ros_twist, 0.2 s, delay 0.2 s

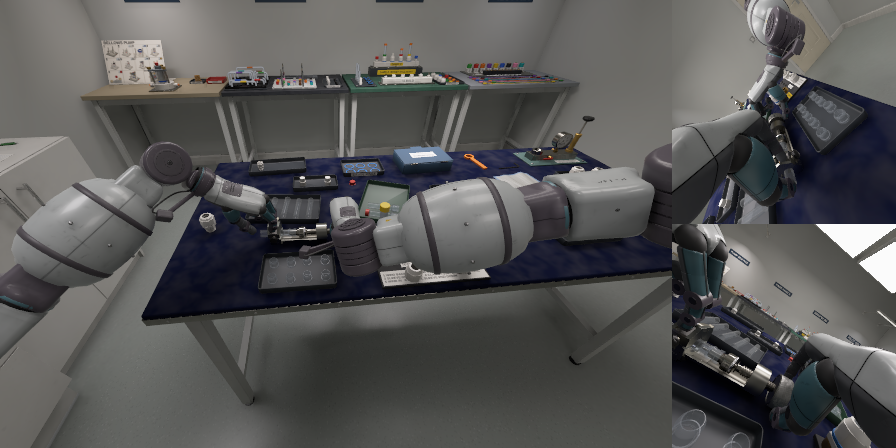R 785 -27 36, 47 0 -88, 88 0 47, 29, tips 22 24 153, 22 92 155, 9 55 79. L 769 181 60, 27 -12 -95, -1 99 -13, 17, tips 21 -32 153, 23 -84 155, 9 -55 93. Base. Head -1 40. Camera 251 -3 506, 77 -2 -64, -2 -100 0

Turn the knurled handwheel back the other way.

right_twist: {linear: {x: 0.000, y: 0.000, z: 0.000}, angular: {x: 0.00, y: -0.06, z: 0.00}}
right_gripper: {position: 0.031}
right_thumb: {thumb_x: -0.005, thumb_y: -0.035, thumb_z: 0.005}
right_index: {index_x: -0.005, index_y: 0.036, index_z: 0.000}
right_middle: {middle_x: 0.000, middle_y: 0.000, middle_z: 0.000}
left_twist: {linear: {x: 0.000, y: 0.000, z: 0.000}, angular: {x: 0.00, y: 0.00, z: 0.00}}
left_gripper: {position: 0.015}
left_thumb: {thumb_x: 0.000, thumb_y: 0.000, thumb_z: 0.000}
left_index: {index_x: 0.000, index_y: 0.000, index_z: 0.000}
left_middle: {middle_x: 0.000, middle_y: 0.000, middle_z: 0.000}
cmd_vel: {linear: {x: 0.000, y: 0.000}, angular: {z: 0.00}}
head: {pan: 0.00, tilt: 0.00}
